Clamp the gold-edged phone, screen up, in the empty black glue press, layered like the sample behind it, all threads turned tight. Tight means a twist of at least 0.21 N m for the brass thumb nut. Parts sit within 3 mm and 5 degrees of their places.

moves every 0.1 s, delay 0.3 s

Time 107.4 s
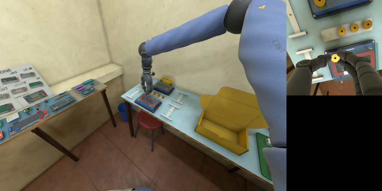C541 R507630417500600500540500408015t500480676i515517678m485520678e585503351

R497499499500549499500
R497499499500549499500
R497500499500549500500
R498500499500549500500e505517504
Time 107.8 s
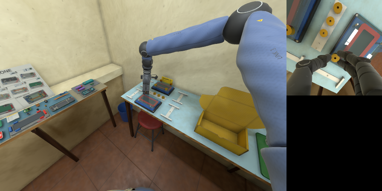C541 R507630417500600500466500406015t500480676i515517678m485520678e589511353

R497499499500548500500
R497499499501549500500
R497500499501549500500
R498500499500549500500e501516504
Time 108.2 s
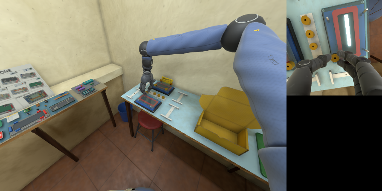C541 R507630416500600500411500454015t500480676i515517677m485519678e592518354

R497499500500549500500
R497499500500548499500
R498500499500547500500e502514503
R497499499501547500500e500507502
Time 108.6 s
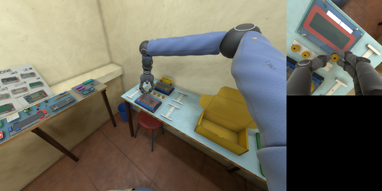C541 R507630416500600500404500527015t500479676i515516677m485518678e594524356

R498499499501545500500e498505502
R498500499500543500500
R498499500500533500500t500504499i500498500m500498499e498506502
R498499500500517500500t500501500i500499500m500499500e497496500
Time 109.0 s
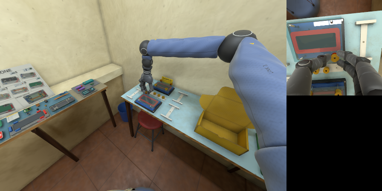C541 R507630416500600500445500584015t500479677i515516677m485518678e595528356

R498498499t500499500i500501500m500501500
Rt500497500i500503500m500503500e496491499
R499493500500493500500t500496500i500504500m500504500e493476496
R500482500500479500500t500493500i500509500m500508500e489456491
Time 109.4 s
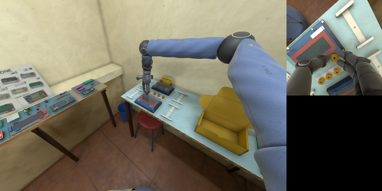C541 R507630416500600500482500598016t500478677i515516678m485519678e595528356

R503477501501467500500i500509500m500507500e489450487
R509480503501459500500e494464489
R513488505500456500500e498478492
R515494507499455500500e500483493
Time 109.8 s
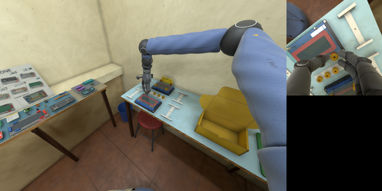C541 R507626416500600500462500592027t500473677i515522678m485524678e591511352

R514496506499455500500i500501500m500501500e499486494
R512497505500457500500e502494497
R511498505500459500500
R513499506500459500500
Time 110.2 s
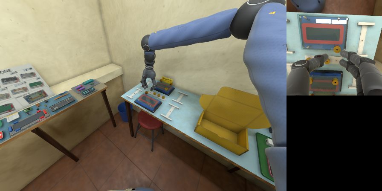C541 R513621419500600500413500549034t500471677i515527678m485527678e591501348

R514499506500456500500
R516501506500454500500e496488495
R515505507500454500500e494488495
R513509506501459500500e497498500
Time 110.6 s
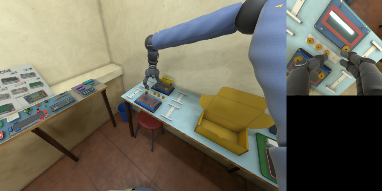C541 R519621421500600500401500487035t500471677i515528678m485528678e592498346

R509516503501469500500e505514506
R505521501500480500500e506520508
R502520500500490500500e501517508
R499514499e499512506
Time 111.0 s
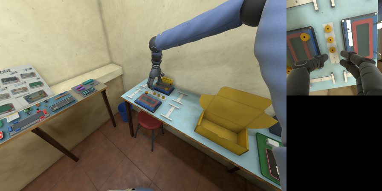C541 R526624424500600500429500430035t500471677i515528678m485528678e592496346

hold
R499500499
hold
hold
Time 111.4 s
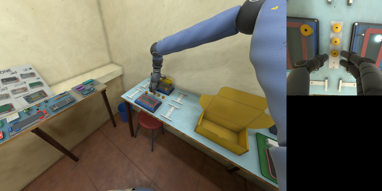C541 R527633424500600500439500421035t500471677i515528678m485528678e592500347

R500507499
R500515499e504519507
R500517499e507524508
R500513499e506521507
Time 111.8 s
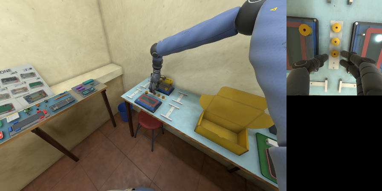C541 R527633425500600500439500421035t500471677i515528678m485528678e593501348

R499505498
hold
hold
Rt500505500i500497500m500496500
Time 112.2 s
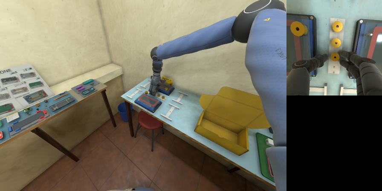C541 R527640424500600500439500421035t500471677i515528678m485528678e595508350

Rt500506500i500496500m500495500
hold
Rt500506500i500496500m500495500
R499499499t500506500i500496500m500495500
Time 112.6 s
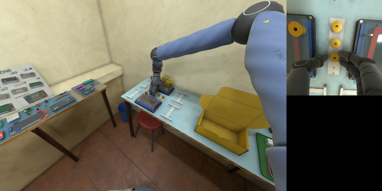C541 R527640424500600500439500421032t500473677i515527678m485527678e595508350

Ri500496500m500495500
Rt500500499i500496500m500495500
R499499499t500500499i500496500m500500499
Ri500499500m500501499
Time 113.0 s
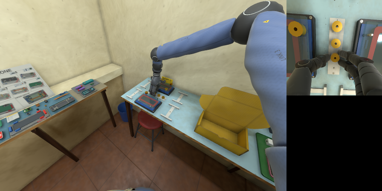C541 R527640424500600500439500421021t500479677i515522678m485521678e595508350

Rt500506498m500498499
Rt500509498i500498499m500495499
Rt500507498i500498499m500495499
Ri500497499m500495499
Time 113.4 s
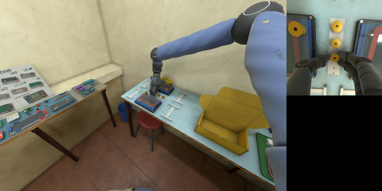C541 R527640424500600500439500421020t500477677i515520678m485521678e595508350

Rt500506498i500496499
hold
hold
R499488499
R499477499500498500500
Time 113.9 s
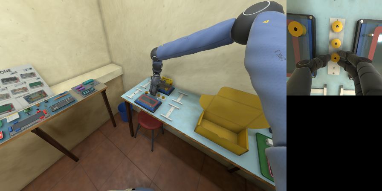C541 R527640424500600500439500421018t500480677i515520678m485520678e595508350

R498467499500485500500
R496463497500470500500
R490466493500458500500t500507498m500493498e484467489
R485475488500451500500t500508498i500495498e480468489
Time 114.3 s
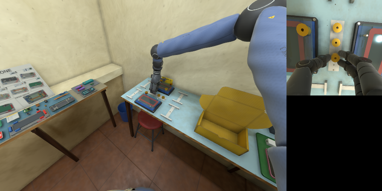C541 R527632424500600500447500415018t500480677i515520678m485521678e595503348

R482486485500448500500m500492497e479474491
R481494483500448500500t500508497
R481497483500448500500
R481498484500448500500
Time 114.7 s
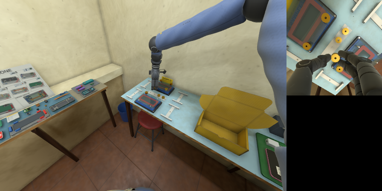C541 R522621420500600500514500401018t500480677i515520678m485520678e588488343

R481498484500448500500e475482493
R481498484499448500500e473481492
R481498484499448500500e474483492
R481498484500448501500e475484492
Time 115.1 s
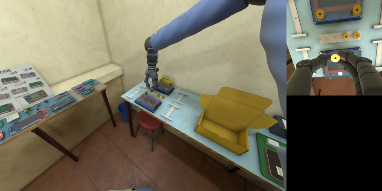C541 R514621413500600500581500441017t500480677i515520678m485520678e578479339

R482499484500448501500
R481498483500449500500
R479498483500450500500
R479499482500452500500
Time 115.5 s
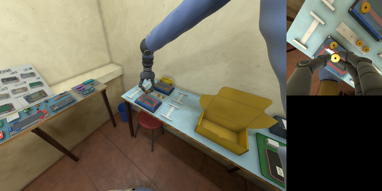C541 R506621406500600500599500516017t500480677i515520678m485520678e567470334

R480499483500458500500e489498498
R482499484499465500500e507508507
R485499486499472501500e513513511
R487499489500479501500e507509507
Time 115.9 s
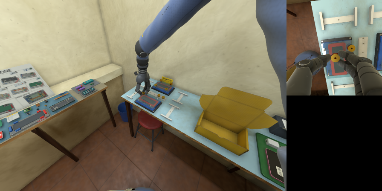C541 R497621399501600501564499577017t500480677i515520678m485520678e557465331

R491498493500489500500e500505504
hold
hold
hold
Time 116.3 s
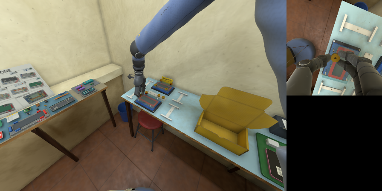C541 R492621395500600500536500593017t500480677i515520678m485520678e559468333

hold
R499499499
R498500499
R497502499
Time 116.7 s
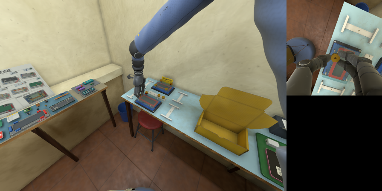C541 R492621395500600500536500593017t500480677i515520678m485520678e560468333

R496503499
R496504499
R496504499
R497504499
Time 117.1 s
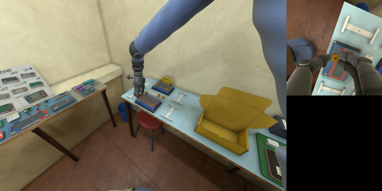C541 R491622395500600500536500593017t500480677i515520678m485520678e559469333

R499504499
R499504499
R499504499
R499504500
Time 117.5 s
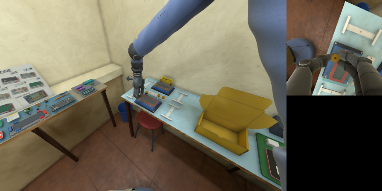C541 R491624395500600500536500593017t500480677i515520678m485520678e558470335

R499504500
R499504499
R499504499
R499505499
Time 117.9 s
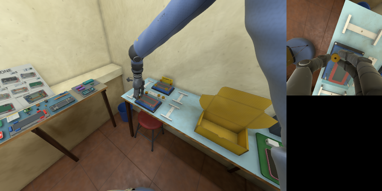C541 R490627395500600500536500593017t500480677i515520678m485520678e558472336

R499505499
R499504499
hold
hold
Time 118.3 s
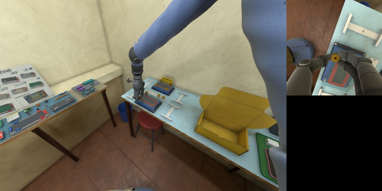C541 R490629395500600500536500593017t500480677i515520678m485520678e558473337

R498500500500522500500
R498500500500544500500
R498500500500552500500t500507498m500491497
R497500500500552500500e515520512
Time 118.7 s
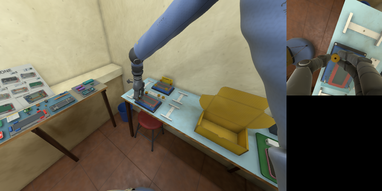C541 R490630395500600500548500588017t500480677i515520677m485520678e559475338

R498500500500552500500
R498500500500553499500
R498500500500553499500
R498500500500551500500e513521511
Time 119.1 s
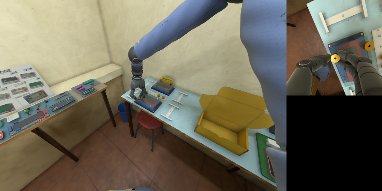C541 R490630395499600500596501528017t500480677i515520677m485520678e567482343

R499500500500550500500
R499500500500550500500
R498500500500550499500
R499500499500550499500e509519508
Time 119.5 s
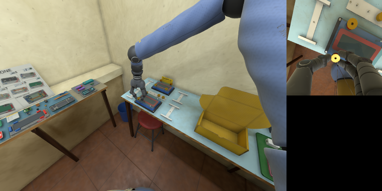C541 R490630396500600500588500453017t500480677i515520677m485520678e574491347

R499500499500550500500
R499500499500550500500
R499500499500550499500e508520507
R499500499500550499500
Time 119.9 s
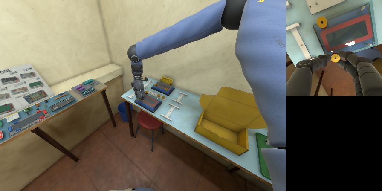C541 R490630396500600500531500405017t500480677i515520677m485520678e580499350

R499500499500550500500
R499500498501550500500e508519506
R499500498500550500500
R498500498500549500500e504518506
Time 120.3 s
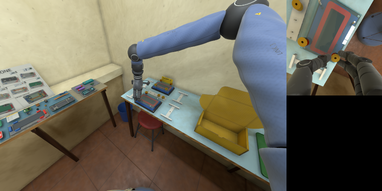C541 R491630396500600500457500410017t500480677i515520677m485520677e584507353

R498500499500548500500
R498500498500548499500
R499500498500548500500e503516504
R498501498500548500500
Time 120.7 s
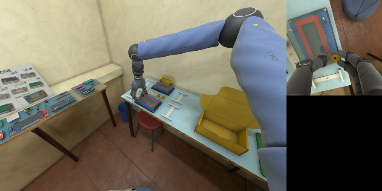C541 R491630396500600500407500463017t500479677i515519677m485519677e587514355

R498500498500547500500
R498500498500548500500e503516504
R498500498500548500500
R498500498500548500500
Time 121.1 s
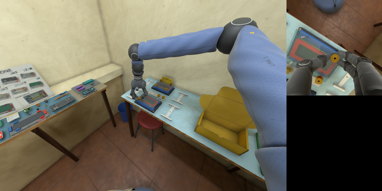C541 R491630395500600500406500533017t500479677i515519677m485519677e589520356

R498500498500546499500e499507502
R498500498500543499500m500493498e496492499
R498500498500531500500t500504499i500499500m500497499e497490498
Rt500499500i500500499m500499500e498492498
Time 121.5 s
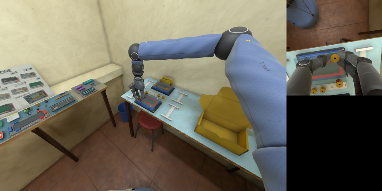C541 R491630395500600500451500587017t500479677i515519677m485519677e590525357

R499499499500500500500t500498500i500502500m500501500e497490498
R498499500500496500500t500496500i500503500m500502500e494488498
R498499500500483500500t500496500i500504500m500504500e496487497
R499499500500465500500i500503500
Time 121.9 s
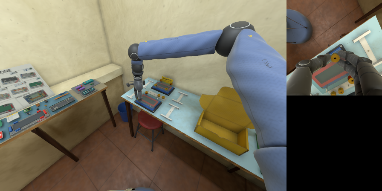C541 R491630395500600500475500597020t500478677i515520677m485520678e588519356

R500498499500454500500t500497500i500501500m500502500
R500499500500451500500t500499500i500501501e496486496
R500498501500451500500m500501500
R499498500500452500500t500500499e494485496
